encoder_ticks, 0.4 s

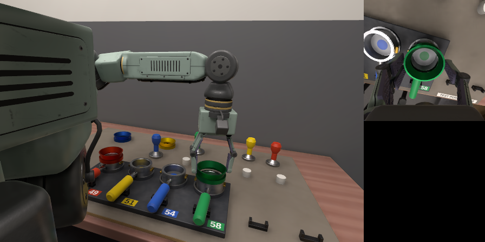R joints -38 108 73 126 65 93 73, 538 -175 94, 0 0 -100, 27 -96 0, 76. Torso joints 570. Base. Camera 78 -225 336, 92 27 -27, 30 -95 6
1611,3277,2876,3484,2793,3101,2879,76,570,0,0,2048

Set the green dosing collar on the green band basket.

1612,3270,2891,3493,2807,3091,2876,73,570,0,0,2048
